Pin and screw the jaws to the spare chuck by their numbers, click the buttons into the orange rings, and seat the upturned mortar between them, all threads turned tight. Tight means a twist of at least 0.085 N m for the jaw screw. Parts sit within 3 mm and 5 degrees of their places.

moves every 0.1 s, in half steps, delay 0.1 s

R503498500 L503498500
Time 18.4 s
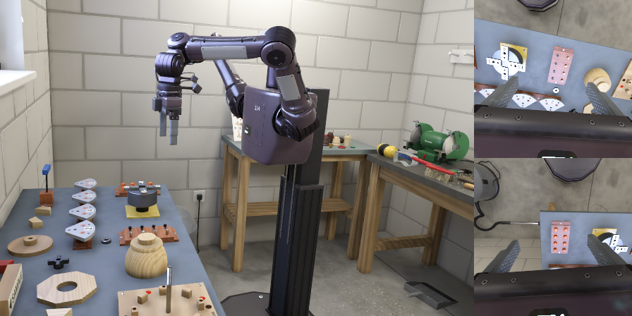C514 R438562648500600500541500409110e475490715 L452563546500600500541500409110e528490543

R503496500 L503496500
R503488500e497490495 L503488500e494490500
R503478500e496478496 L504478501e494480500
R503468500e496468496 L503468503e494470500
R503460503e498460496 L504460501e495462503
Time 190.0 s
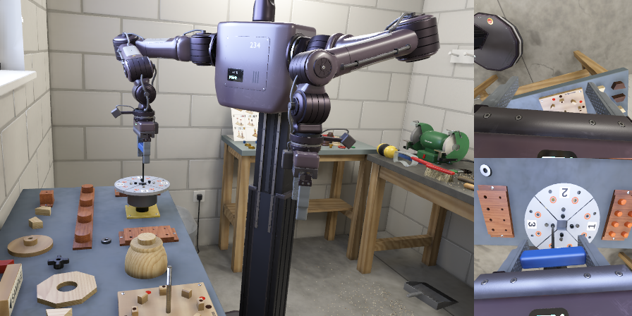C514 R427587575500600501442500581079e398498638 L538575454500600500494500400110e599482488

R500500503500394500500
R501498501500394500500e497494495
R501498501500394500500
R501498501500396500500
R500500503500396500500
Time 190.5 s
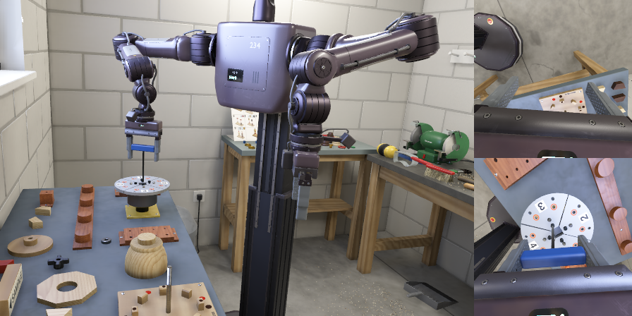C514 R427587575499600501400499493079e398498638 L538575454500600500494500400110e599482488

R500500503499394499500
R500498503499394499500e501494499
R500498503500398500500
R501500501500418500500
R501502501500442500500
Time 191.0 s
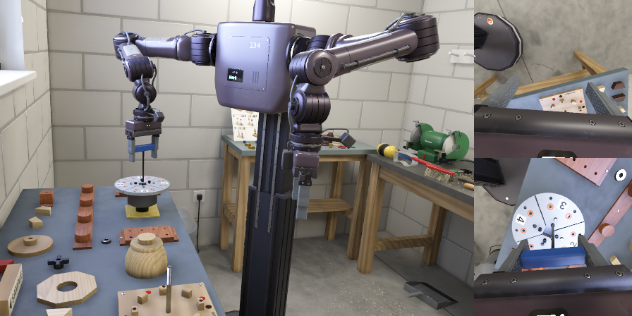C514 R427587575500600500443500418079e398497639 L537575454500600499494499400110e599482488

R501504501500468500500
R500506503
R500508503
R500506503
hold
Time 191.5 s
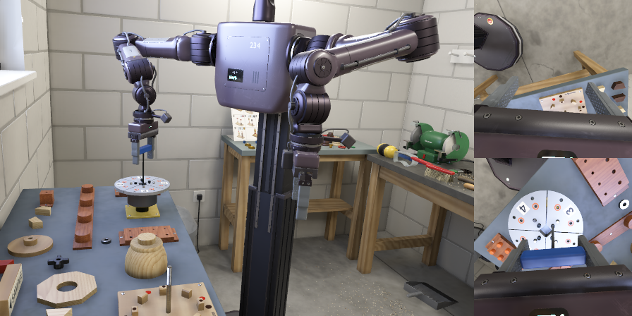C514 R427588575500600500468500405079e398498638 L538575454500600500494500400110e599482488

hold
R501500501499522501500
R500500503499548501500
R500500503500574500500
R500500503500596500500e498498493
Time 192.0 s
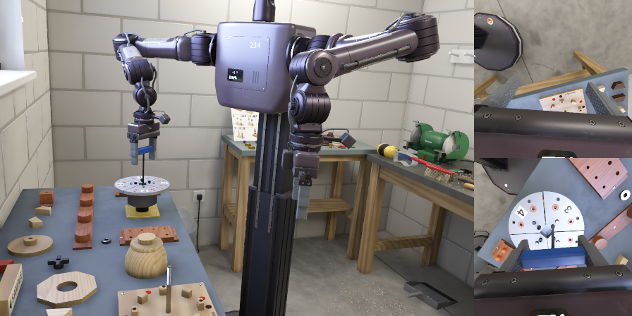C514 R427589575500600500445500416079e398498638 L538575454500600499494499400110e599482488

R500500503500606500500
R500500503500608500500
R500500503500608500500
R500500503500608500500
R500500503500606500500
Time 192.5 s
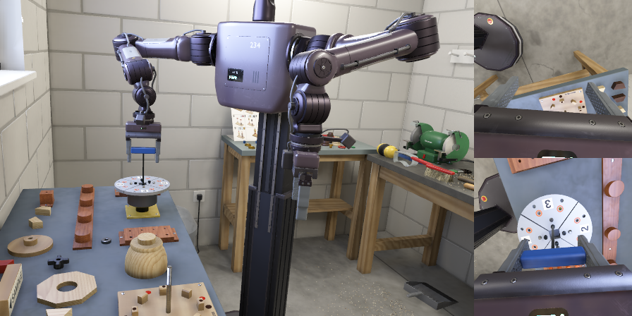C514 R427589575500600500400500492079e398499638 L538575454500600500494500400110e599482488

R501500501500608500500e498498493
R501500501500608500500
R501500501500606500500
R501500501500606500500
R501500501500608500500
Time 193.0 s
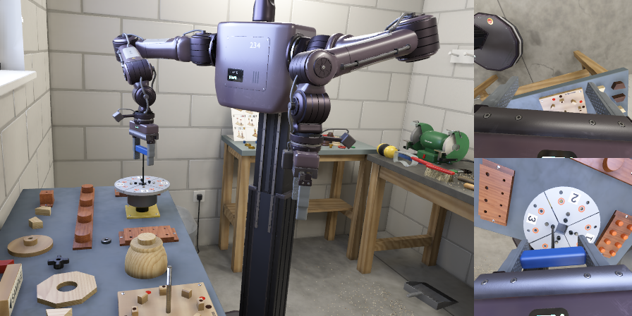C514 R427589575500600500441500581079e398499638 L538575454500600500494500400110e599482488

R500500503500608500500
R500500503500608500500e499496499
R500500503500608500500
R501500501500608500500
R501500501500606500500
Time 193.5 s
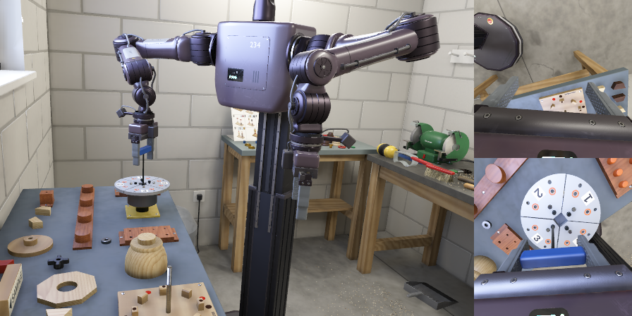C514 R427589575501600500539500592079e398499639 L538575454500600500494500400110e599481488

R501500501500606500500
R500500503500608500500
R500500503500608500500e497496500
R500500503500608500500
R500500503500608500500
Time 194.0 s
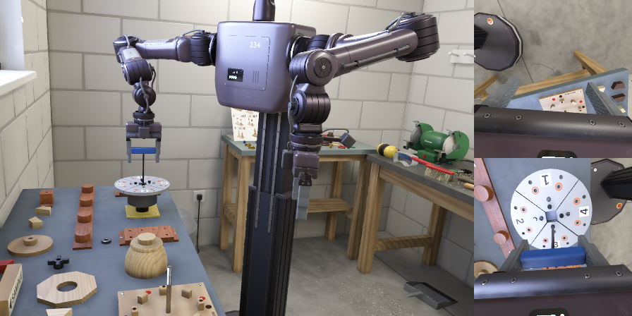C514 R427589575500600500600500504079e398500639 L538575454500600500494500400110e599482488

R500500503500606500500
R500500503500602500500
R500500503500586500500
R500500503500562500500
R501498501500532500500
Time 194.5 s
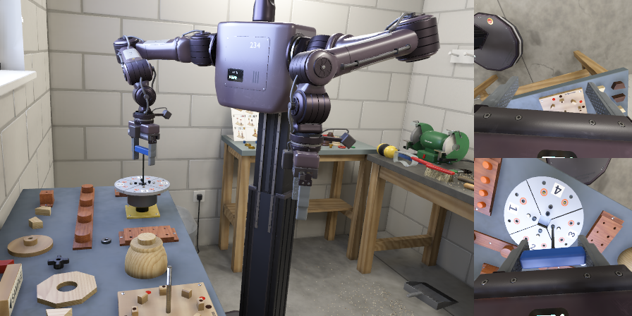C514 R427589575500600500565500424079e399501639 L538575454500600499494500400110e599482488

R501494501
R500490503500490500500
R500486503499476501500
R501490501499462501500
R501496501500448500500e498492490
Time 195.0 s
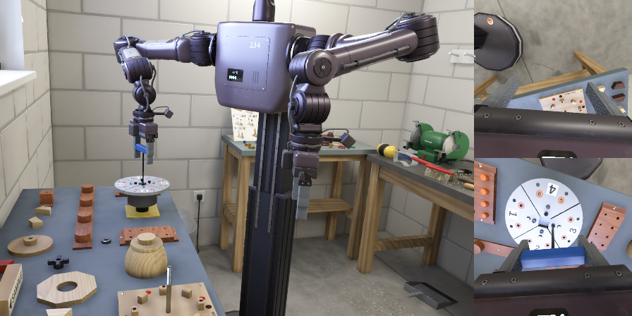C514 R427587575499600499568500426079e399500640 L537575454500600500494500400110e599482488

R501500501500426500500
R501500501500406500500
R500500503500396500500
R500498503500394500500
R500498503500396500500
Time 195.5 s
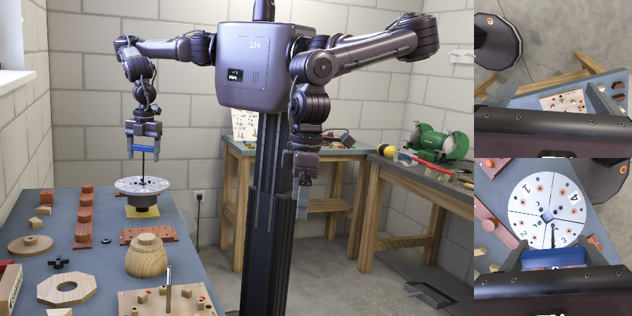C514 R427587575500600499600500499079e399500640 L537575454500600500494500400110e599482488

R501498501500396500500
R501500501500394500500e497494492
R503500503500394500500
R500498503499394501500
R500498503500396500500
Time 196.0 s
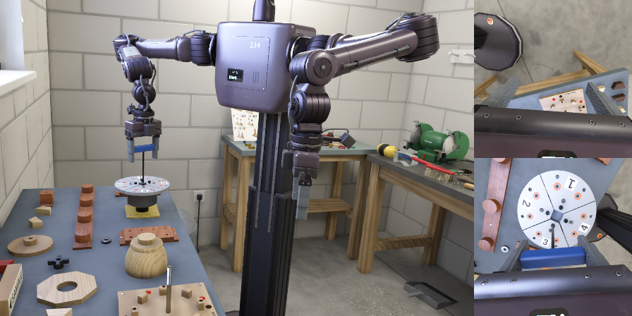C514 R427587575501600500554500584079e398499639 L538575454500600500494500400110e599482488

R500498503500396500500
R501500501500394500500
R502500504500394500500e497494497
R500498503500396500500
R501498501500396500500
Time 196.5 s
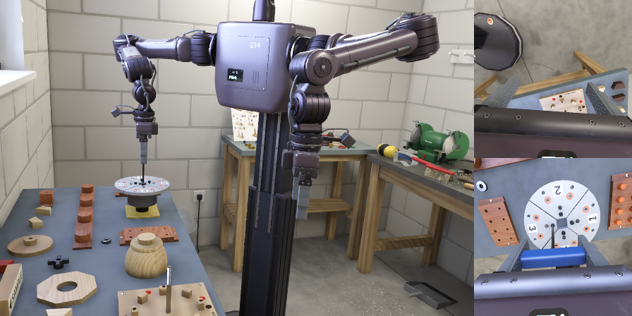C514 R427587575500600501467499595079e398499638 L537575454500600500494500400110e599481488

R500500503500394500500
R500498503499394499500
R500498503499394499500
R501500501500394500500e497494492
R501500501499396501500
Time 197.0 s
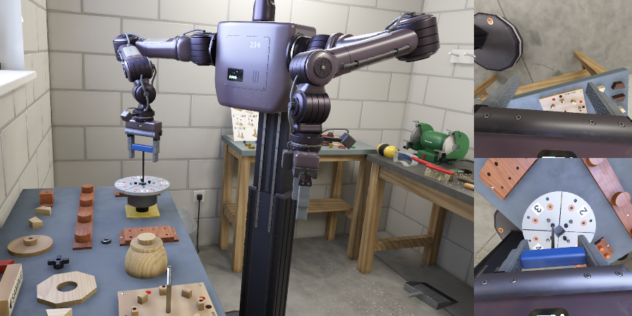C514 R427587575500600501401500513079e398498638 L538575454500600500494500400110e599481488

R500498503500396500500
R500498503500394500500
R499498501500394500500
R500500503500398500500
R501500501500416500500e497494495
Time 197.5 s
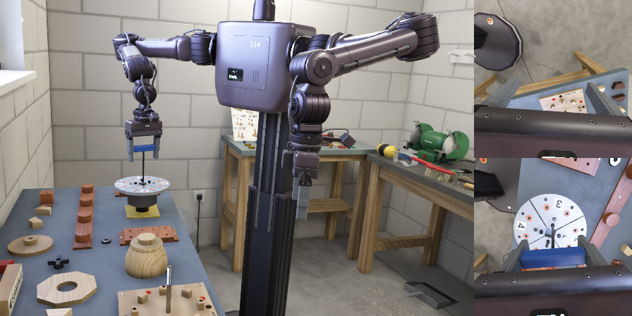C514 R427587575499600500428500430079e398498638 L538575454500600500494500400110e599481488

R501502501500440500500
R501504501500468500500
R502506504
R500506503
R500506503
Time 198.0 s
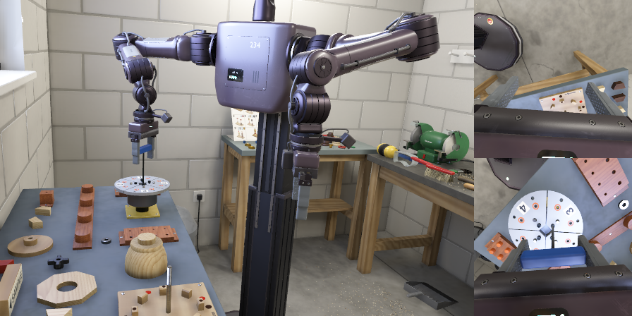C514 R427588575499600500468500405079e398498638 L538575454500600500494500400110e599481488

R500504503
hold
hold
R500500503500522500500
R500500503500550500500
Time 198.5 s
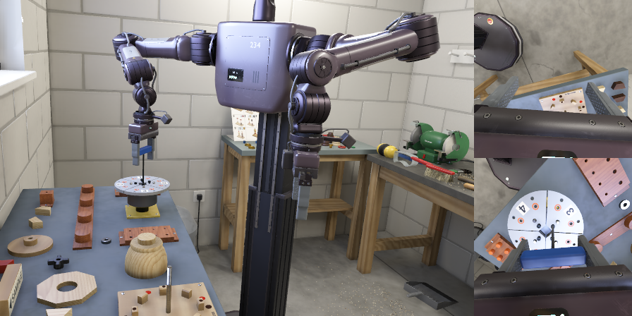C514 R427589575500600500466500406079e398498638 L538575454500600500494500400110e599481488

R500500503500576500500
R500500503500596500500
R500500503500606500500
R500500503500608500500e498498496
R500500503500606500500
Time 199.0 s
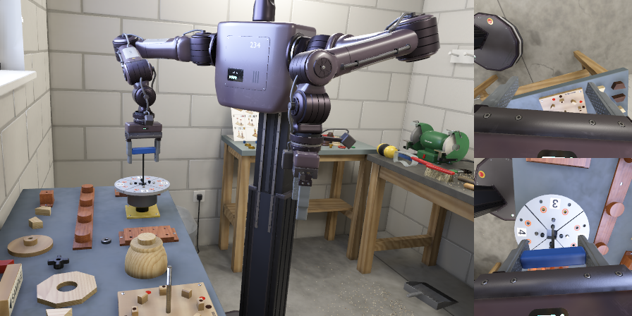C514 R427589575500600500404500471079e398499638 L538575454500600500494500400110e599481488

R501500501501608501500
R501500501501608501500
R502500504500606500500
R502500504499608501500e499498501
R502500504500608500500
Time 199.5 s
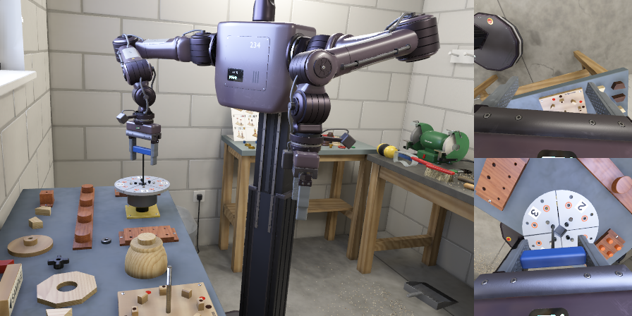C514 R427589575500600500426500567079e398499639 L537575454500600500494500400110e599481488

R501500501500608500500
R501500501500608500500
R501500501500608500500
R500500503500608500500
R500500503500608500500e498496496
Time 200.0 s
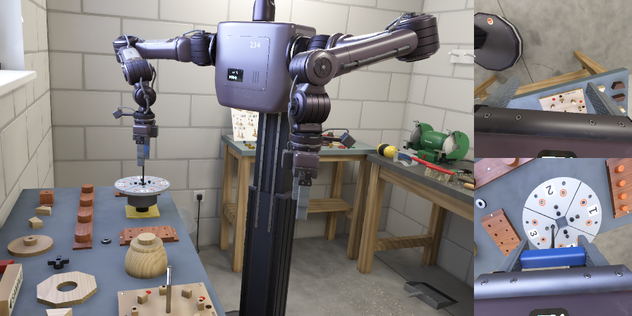C514 R427589575500600500509500600079e398500639 L537575454500600499494499400110e599481488

R500500503500606500500
R500500503500606500500
R500500503500608500500
R500500503500608500500
R501500501500608500500
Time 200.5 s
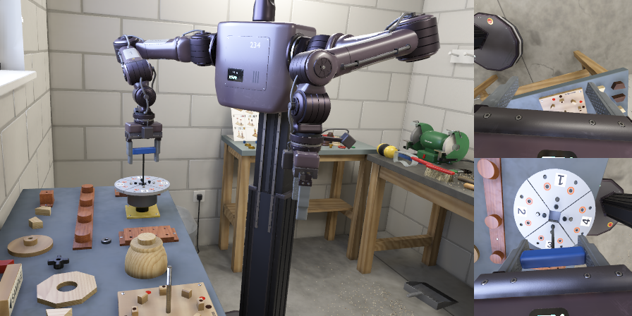C514 R427589575500600500594500534079e399500639 L538575454500600500494500400110e599481488

R501500501500608500500
R500500503500606500500e497496497
R500500503499606499500
R500500503500604500500
R501500501500586500500
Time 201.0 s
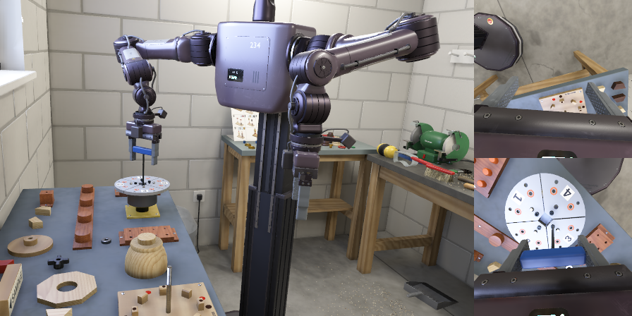C514 R427589575500600499584500446079e399500640 L538575454500600500494500400110e599482488

R500500503500562500500
R500498503500532500500
R500494503
R500490503500490500500
R500486503500476500500
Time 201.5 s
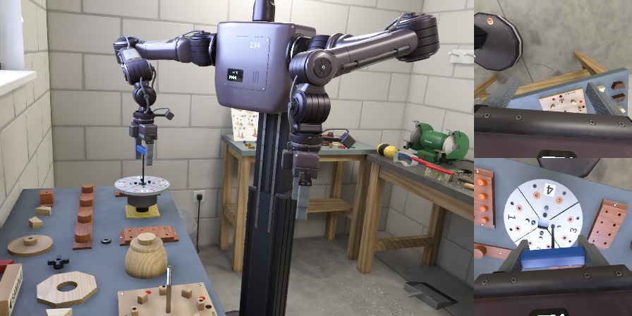C514 R427588575500600500560500420079e399501640 L537575454500600500494500400110e599482488

R501490501500462500500
R501496501500448500500
R501500501500426500500
R501500501500406500500e497492495
R501500501500396500500
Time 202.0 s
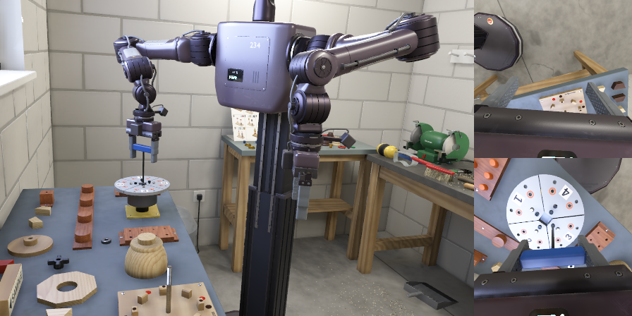C514 R427587575500600500595500469079e399500639 L537575454500600500494500400110e599481488

R501498501500394500500
R500498503500396500500
R500498503499396499500
R502500504499394499500
R502500504499394501500
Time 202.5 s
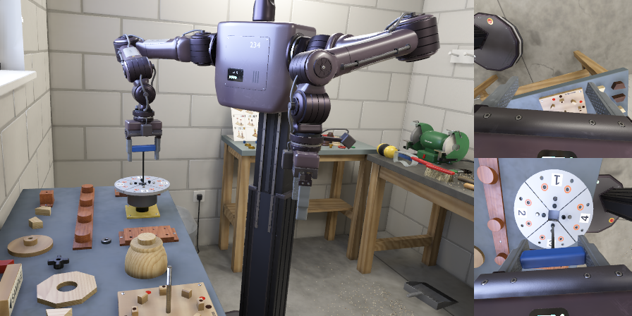C514 R427587575501600500583499555079e399500639 L538575454500600500494500400110e599481488

R501498501499396501500
R501498501500394500500e497494492
R500500503500394500500
R499500501500394500500
R500498503500396500500
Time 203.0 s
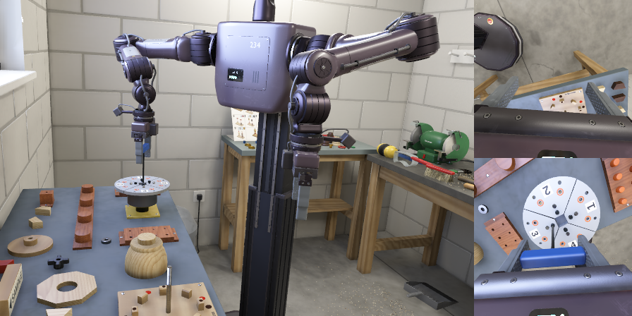C514 R427587575501600501487500599079e398499639 L538575454500600500494500400110e599481488

R501498501500396500500
R503498503500394500500e497494492
R500500503500394500500
R500498503499394499500
R500498503499396499500
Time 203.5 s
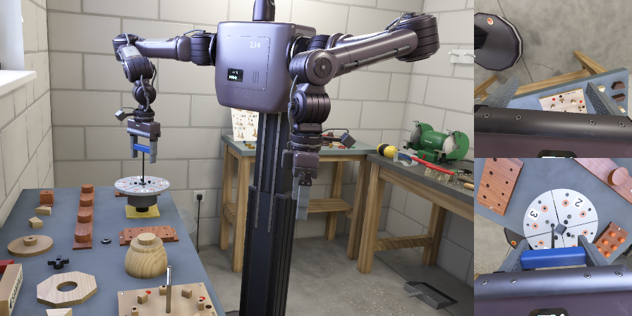C514 R427587575500600501414500551079e398499638 L538575454500600500494500400110e599481488

R500500503499396501500
R500500503499394501500
R501498501500394500500e497492495
R501498501500396500500
R501498501500394500500
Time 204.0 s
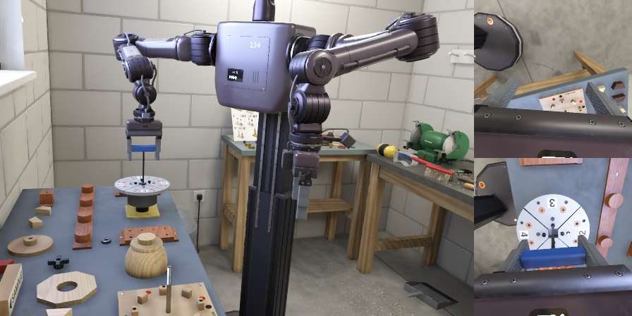C514 R427587575499600500416500446079e398498638 L538575454500600499494499400110e599481488

R500500503500398500500
R500500503500418500500
R500502503500442500500
R500504503500468500500
R500506503
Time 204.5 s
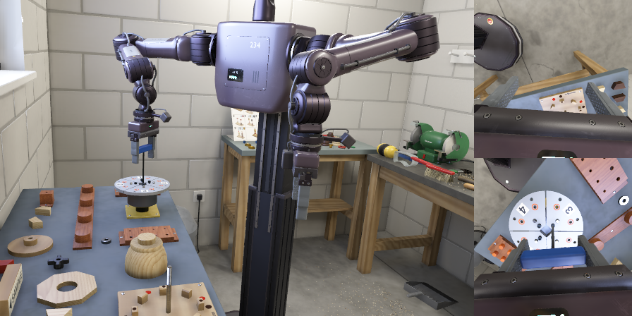C514 R427588575500600500466500406079e398498639 L538575454500600499494499400110e599481488

R501508501500498500500
R501506501
hold
R500500503
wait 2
R500500503500522500500
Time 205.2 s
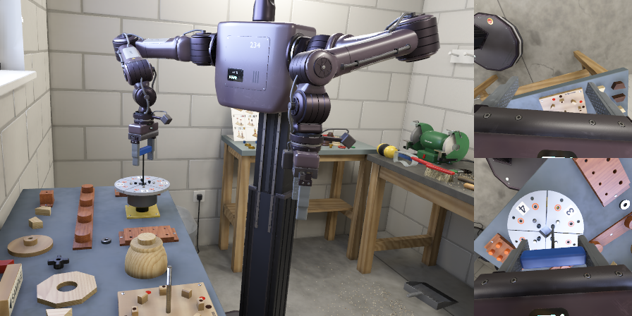C514 R427589575500600500468500405079e398499638 L538575454500600499494500400110e599481488

R500500503500550500500
R500500503500576500500
R500500503500596500500e498496493
R500500503500606500500
R501500501501608501500
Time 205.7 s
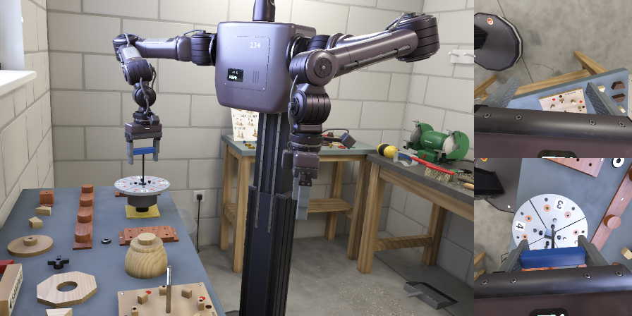C514 R427589575500600500412500453079e398498638 L538575454500600500494500400110e599482488

R501500501501608501500
R500500503500606500500
R500500503499608501500
R502500504499608501500
R500500503500606500500e500498494
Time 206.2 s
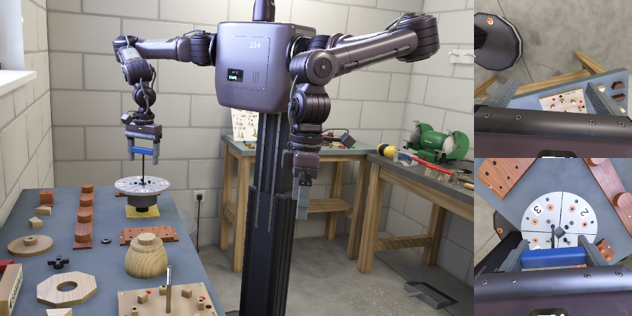C514 R427589575500600500414500551079e398500638 L538575454500600500494500400110e599482488

R500500503500606500500
R501500501500608500500
R501500501500608500500
R501500501500608500500
R500500503500608500500
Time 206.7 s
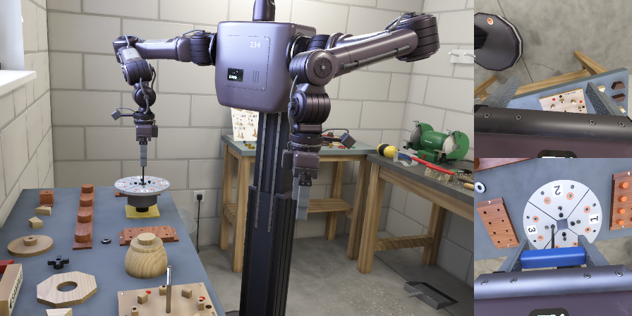C514 R427589575500600500489500599079e398500639 L538575454500600500494500400110e599481488

R500500503500606500500e499498499
R500500503500608500500
R501500501500608500500
R501500501500608500500
R500500503500608500500
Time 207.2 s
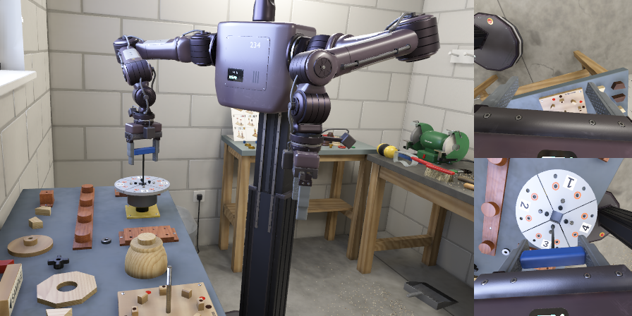C514 R427589575500600500579500561079e399501639 L538575454500600500494500400110e599481488

R500500503499608499500e501498499
R500500503500606500500
R501500501500606500500
R501500501500608500500
R500500503500604500500
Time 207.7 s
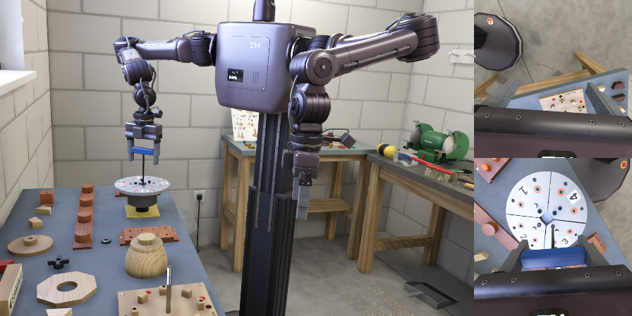C514 R427589575500600500593500464079e399501639 L538575454500600500494500400110e599482488

R500500503500586500500
R500500503500562500500
R500498503500532500500
R500494503500508500500
R500490503500490500500e497488497
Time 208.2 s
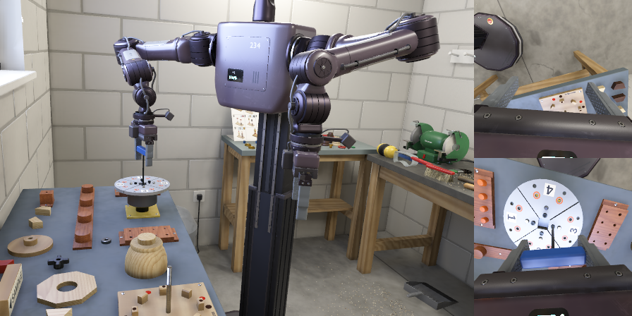C514 R427589575500600500557500418079e399502639 L538575454500600500494500400110e599482488

R501486501499476501500e498490496
R501490501499462501500e500496494
R503498503500448500500
R501500501500426500500
R500498503500406500500
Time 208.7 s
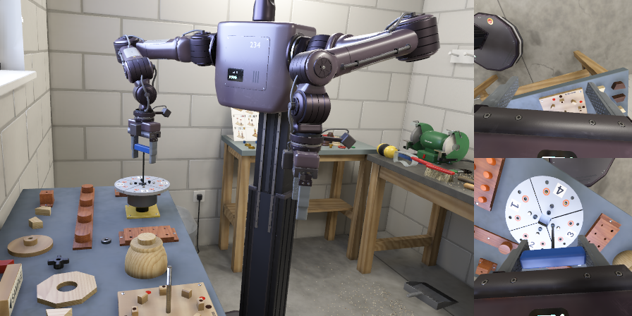C514 R427587575500600499587500451079e399500640 L538575454500600500494500400110e599481488

R500498503500396500500
R501500501500396500500
R501500501500396500500
R500498503500394500500e498494493
R500498503500394500500
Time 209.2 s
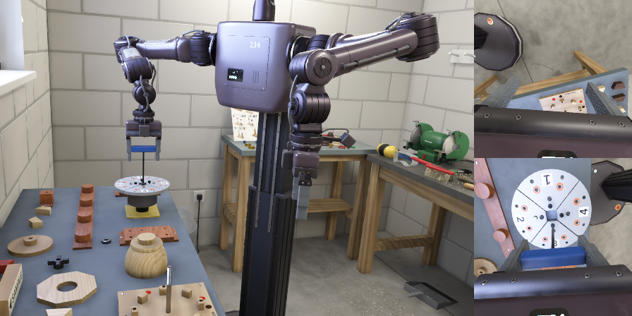C514 R427587575501600500589499546079e399500640 L537575454500600499494499400110e599481488

R501498501499396501500
R503500503499394501500
R500500503500394500500
R500498503500394500500
R500498503500396500500e498494490
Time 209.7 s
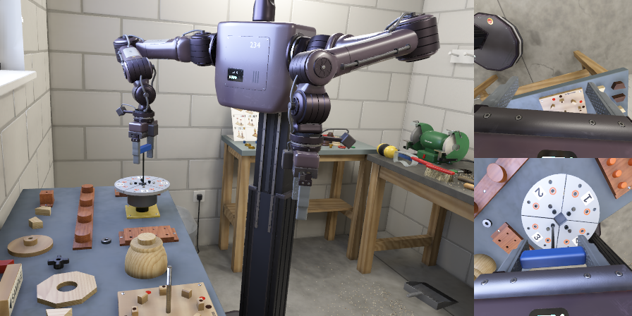C514 R427587575501600500508500600079e399500639 L538575454500600499494499400110e599481488

R500498503500394500500
R501498501500394500500
R501500501500396500500
R500500503500396500500
R500498503500394500500
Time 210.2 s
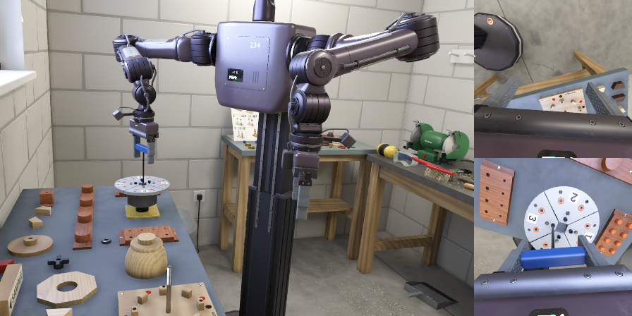C514 R427587575500600501427499568079e398499638 L538575454500600500494500400110e599482488

R500498503499394499500e500494497
R500500503499396499500
R500498503499396501500
R502498504500394500500
R501500501500394500500
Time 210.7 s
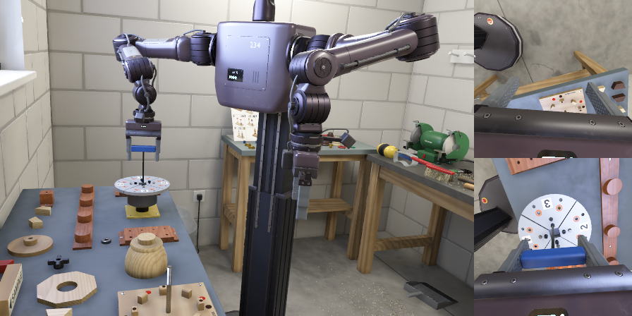C514 R427587575499600500403500474079e398499638 L537575454500600499494499400110e599481488

R500500500500396500500
R501498501500398500500e497494497
R500500503500416500500
R500502503500440500500
R500504503500468500500
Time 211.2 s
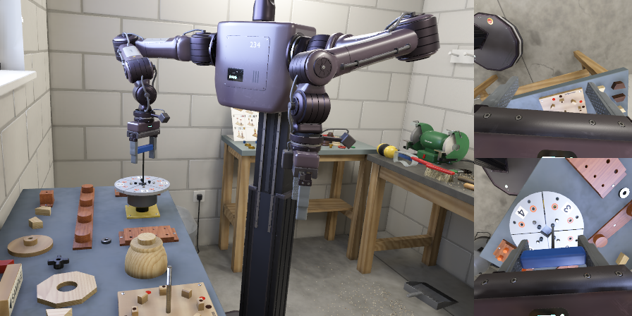C514 R427588575499600500459500409079e398498638 L537575454500600500494500400110e599481488

R500506503
R501506501
R501506501
hold
hold
